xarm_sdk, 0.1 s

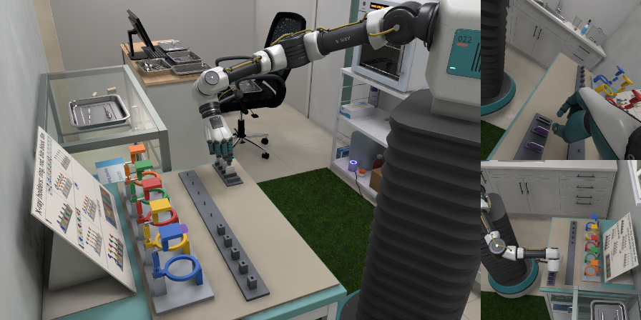R 317 -557 93, -6 9 -99, 56 83 4, 5, tips 15 32 125, 16 61 125, 7 44 74, -10 40 66, -21 39 59. Base. Camera 1158 151 686, -69 -54 -48, -61 79 -1
arm.set_servo_cartesian([317.0, -557.3, 92.9, 177.5, -5.8, 146.3])
arm.set_gripper_position(48)
arm.move_thumb(15.4, 32.0, 124.5)
arm.move_index(15.8, 61.2, 125.3)
arm.move_middle(6.7, 43.6, 73.6)
arm.move_ring(-10.1, 39.9, 66.1)
arm.move_little(-21.4, 38.9, 59.3)
base.move(0.0, 0.0, 0.0)

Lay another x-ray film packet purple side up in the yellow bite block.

arm.set_servo_cartesian([297.9, -568.8, 87.9, 174.8, -10.2, 142.9])
arm.set_gripper_position(50)
arm.move_thumb(15.4, 31.4, 123.9)
arm.move_index(15.8, 61.1, 125.3)
arm.move_middle(6.7, 43.6, 73.7)
arm.move_ring(-10.2, 39.9, 66.3)
arm.move_little(-21.3, 38.8, 58.5)
base.move(0.1, -0.1, 0.0)
